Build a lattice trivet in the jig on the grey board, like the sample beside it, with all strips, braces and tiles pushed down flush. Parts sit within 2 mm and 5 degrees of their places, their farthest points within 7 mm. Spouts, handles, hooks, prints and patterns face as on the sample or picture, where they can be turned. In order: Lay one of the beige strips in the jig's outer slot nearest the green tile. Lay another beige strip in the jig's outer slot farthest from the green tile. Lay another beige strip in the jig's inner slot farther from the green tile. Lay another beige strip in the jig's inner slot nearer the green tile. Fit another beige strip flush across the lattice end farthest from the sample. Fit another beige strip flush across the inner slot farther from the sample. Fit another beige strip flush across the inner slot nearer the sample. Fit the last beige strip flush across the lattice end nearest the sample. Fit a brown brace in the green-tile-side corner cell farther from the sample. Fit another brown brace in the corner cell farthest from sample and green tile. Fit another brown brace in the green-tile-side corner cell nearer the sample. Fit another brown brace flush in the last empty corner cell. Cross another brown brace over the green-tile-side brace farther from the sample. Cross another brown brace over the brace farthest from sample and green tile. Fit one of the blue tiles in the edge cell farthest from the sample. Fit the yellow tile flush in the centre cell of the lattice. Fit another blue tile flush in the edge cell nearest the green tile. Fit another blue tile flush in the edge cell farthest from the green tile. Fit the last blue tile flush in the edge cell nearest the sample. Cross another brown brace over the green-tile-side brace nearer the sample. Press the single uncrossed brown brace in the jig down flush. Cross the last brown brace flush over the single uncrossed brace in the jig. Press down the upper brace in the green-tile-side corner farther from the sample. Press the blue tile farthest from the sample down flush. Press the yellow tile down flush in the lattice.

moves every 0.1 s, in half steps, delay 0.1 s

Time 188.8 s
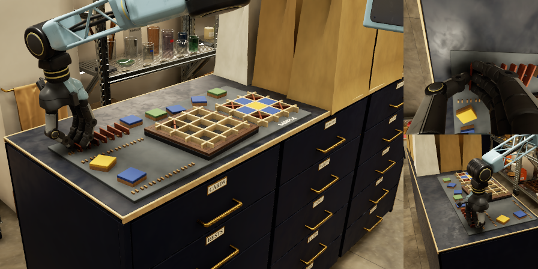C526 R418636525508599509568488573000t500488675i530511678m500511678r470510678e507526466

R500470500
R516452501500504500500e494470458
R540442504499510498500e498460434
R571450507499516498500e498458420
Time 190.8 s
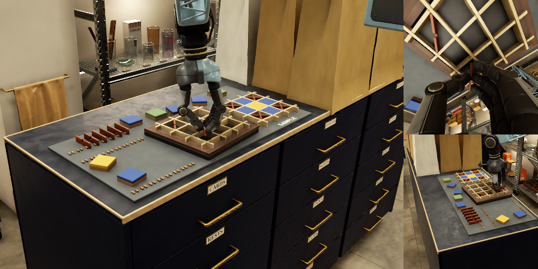C526 R506626531514598489598488513000t500488675i530511678m500510678r470510678e508506435

hold
R500500500500500500500
R501502502498500505500
R502506504497498513500
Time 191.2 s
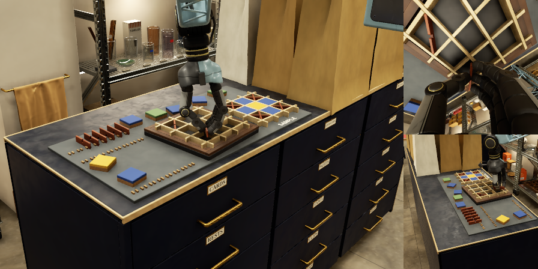C526 R506626531514598489598488512000t500488675i530511678m500510678r470510678e507506436

R502508504
R501508502498500505500
R499506503498500501500
R498502505
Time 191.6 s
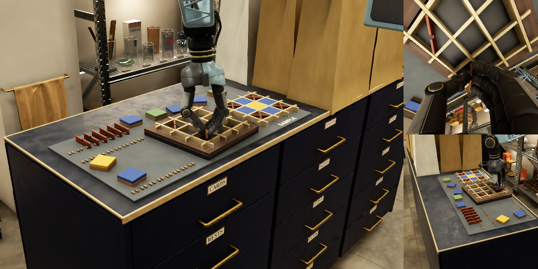C526 R506627532508599488599493513000t500488675i530511678m500510678r470510678e507505438

R498502505
R500502504503500501500e503510492
R501504502510500502500
R501504497514500502500
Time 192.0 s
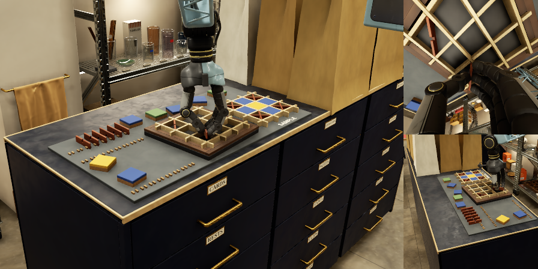C526 R506628533508599489599493513000t500488675i530511677m500510678r470510678e507507436

R500504496514500502500
R502504495514500502500
R502504495510500502500
R501504497505500502500
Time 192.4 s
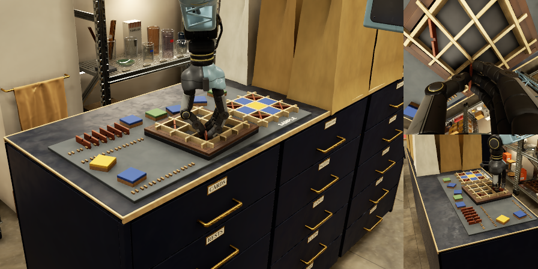C526 R506628532507600498599493513000t500488675i530511677m500510678r470510678e509508430

R500506500
R502508499
hold
hold
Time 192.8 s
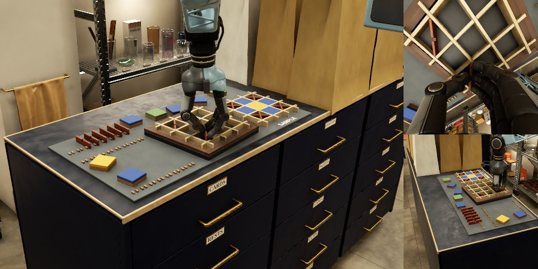C526 R506629532506600501599494513000t500488675i530511677m500510678r470510677e510508428

R500506500t500511495i500493497m500493497r500493497
R499504498t500502500i500499500m500499500r500499500
R499502498t500499500i500501500m500501500r500501500
R502500499
R502490499t500499500i500501500m500501500r500501500e502498495
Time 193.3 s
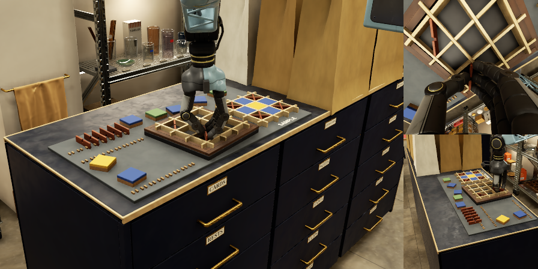C526 R506629532506600500599494513003t500486675i530513678m500512678r470511678e510508428

R500476500r500501500e501488493
R498466501499500503500t500497500i500504500m500504500r500504500e500482496
R495466498498500505500t500492500i500508500m500508500r500509500
R483478497498500510500t500488500i500511500m500511500r500512500
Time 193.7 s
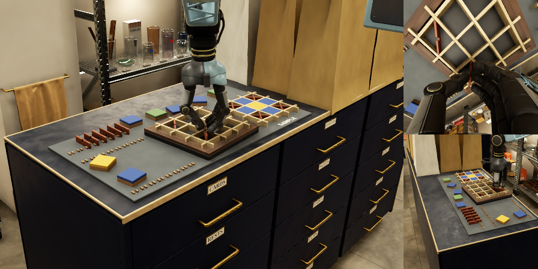C526 R506624532505600500599495513006t500485675i530515678m500514678r470513678e510506427

R472492494499502512500t500487500i500512500m500512500r500513500
R472500494498502514500m500509500
R480502497498502514500t500494500
R493504499498502510500
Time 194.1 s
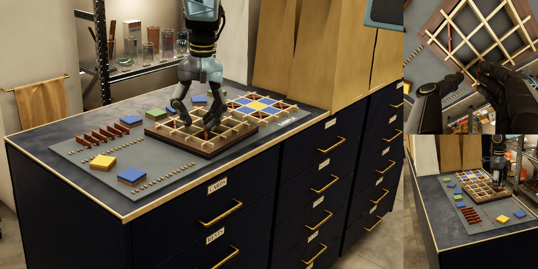C526 R500622531495600499599505511033t500471676i530527678m500527678r470527678e510501428

R498506501
R500506500501500502500
R500504500
R502504499e502510499
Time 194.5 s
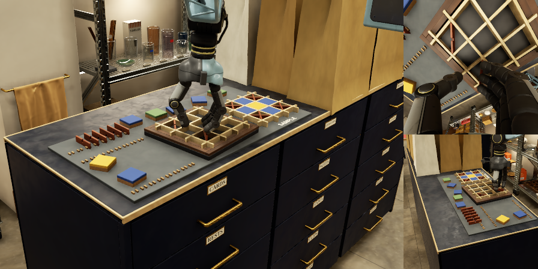C526 R500623531493600499599507511035t500470676i530528678m500528678r470528678e509501428

R500504500e501510502
R500506500e501510502
R500504500
R500504500
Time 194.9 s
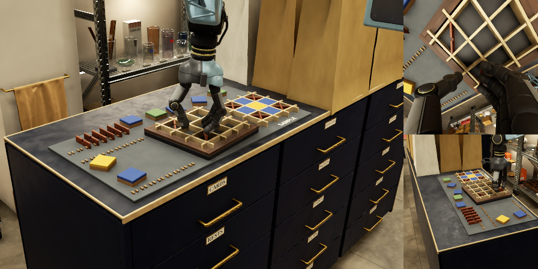C526 R500624530493600499599507511035t500470676i530528678m500528678r470528678e510503428

R500506500
R500510500
R500512500
R501512502
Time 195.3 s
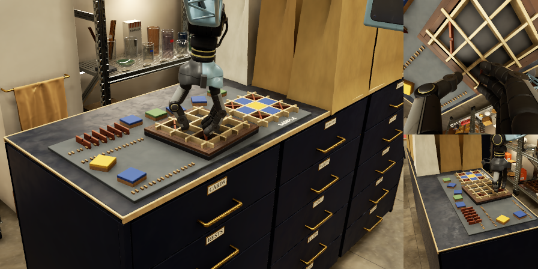C526 R500625530493600499599507511034t500470676i530528678m500527678r470528678e510503428

R501514502r500501501
R500516500i500501501m500501501
R500516500m500502501
R500516500
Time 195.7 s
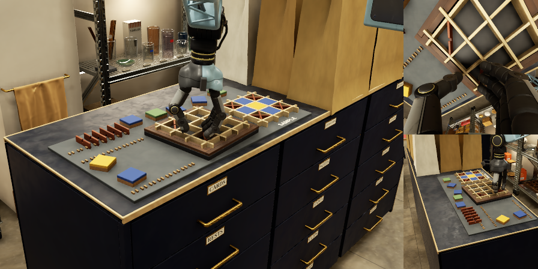C526 R500627531493600499599507511034t500470676i530528678m500527678r470528678e509504429

R502516499e501516502
R502516499
R502518499
Rm500503501r500502501
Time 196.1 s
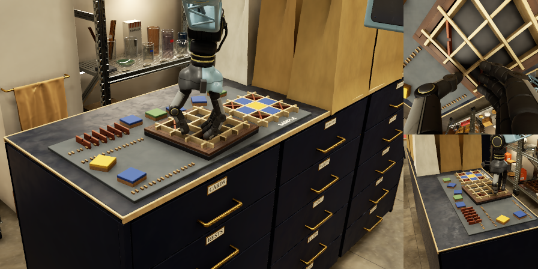C526 R500628531494600500599506511033t500470676i530527677m500526677r470527677e510506429

hold
Rm500504501r500503501
Ri500503502r500504502
Rm500505502
hold
R499514498t500501500i500501501m500502501r500501501
R497496499t500505501i500496501m500497501r500497501
R486476498498496501500t500508500i500492500m500493500r500493500e500486496
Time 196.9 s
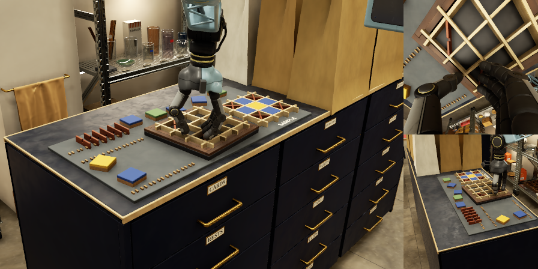C526 R500628531494600500599506511033t500470676i530527678m500527678r470527678e510505428

R452470498499486498500t500511500i500499500m500489500r500489500e500486496
R412478495500478496500t500502500i500499500m500499500r500499500e499498503
R384492496502472495500t500506498i500495499m500497499r500497499e498510510
R373500497503468492500t500501500i500498500m500498500r500499500e496518518
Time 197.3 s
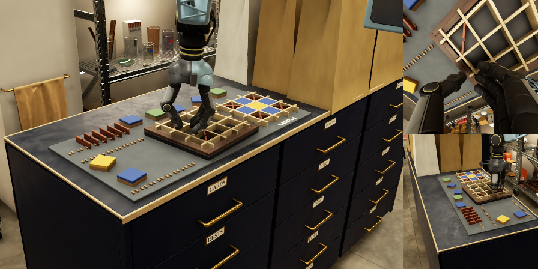C526 R488624530497600499598504521019t500478676i530523678m500520678r470520678e509505429

R372500495503466492500t500504500i500496500m500495500r500495500e493522526
R369500495504466494500i500496500e493526530
R369498495504466494500t500504500i500495500m500496500r500496500e491526540
R369500495506466495500t500501500i500498500m500499500r500499500e491528545
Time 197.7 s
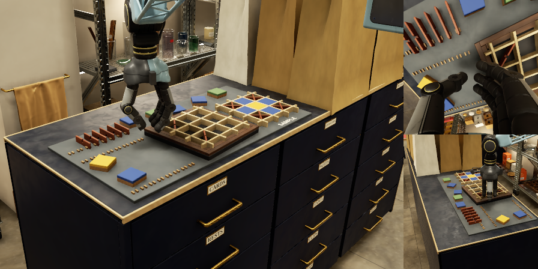C526 R461624530503600501590497544011t500482676i530518678m500516678r470516678e508510436

R376500494506466495500t500508498i500496499m500496499r500496499e491530549
R380500494504468495500t500501500i500499500m500499500r500499500e491530561
R390506495504472495500t500502499i500498499m500498499r500499499e492532569
R400514497504474498500t500498501i500499500m500501500r500500501e493532575
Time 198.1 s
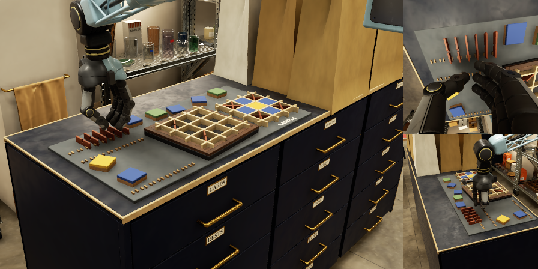C526 R436624528508599506577490563005t500486675i530515678m500513678r470514678e506516448

R429528498503480501500
R459534498501488502500m500501501
R484528499501494502500
hold
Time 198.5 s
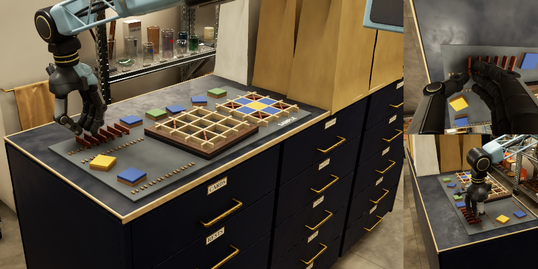C526 R423629528509599509568487572007t500484676i530514678m500514678r470514678e506522459

R501502502
hold
hold
hold
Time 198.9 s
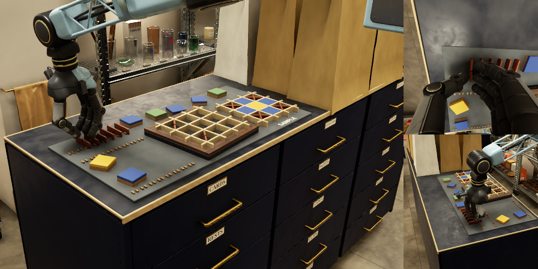C526 R423630528509599509568487572007t500484676i530514678m500514678r470514678e506522459

R501502502
R502504504
R504508507
R503508510
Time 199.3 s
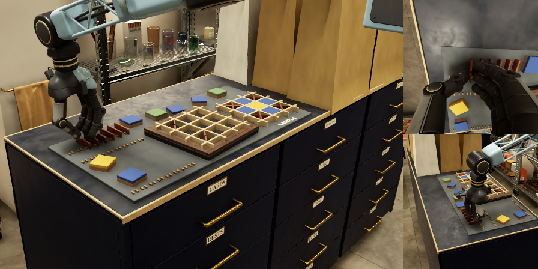C526 R423631529509599509568488572007t500484676i530514678m500514678r470514678e506523459

R502510508
R503510505
R503512501
R500510500
